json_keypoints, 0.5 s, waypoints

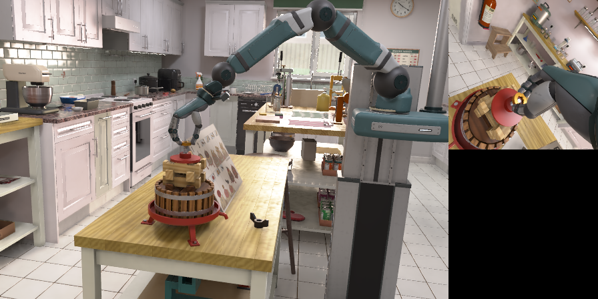R 368 -623 289, 2 1 -100, 40 -92 0, 26, tips 14 25 124, 21 66 125, 4 67 125. Base. Camera 1544 -230 531, -95 -22 -21, -23 97 4
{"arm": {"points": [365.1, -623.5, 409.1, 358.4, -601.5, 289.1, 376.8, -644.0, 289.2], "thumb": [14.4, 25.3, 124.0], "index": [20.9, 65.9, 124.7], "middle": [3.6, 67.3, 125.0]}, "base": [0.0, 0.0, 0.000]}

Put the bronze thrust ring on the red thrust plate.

{"arm": {"points": [365.4, -623.8, 395.8, 361.4, -608.9, 275.8, 373.8, -637.5, 275.9], "thumb": [16.0, 49.5, 116.0], "index": [19.9, 51.1, 119.7], "middle": [4.7, 57.3, 121.1]}}
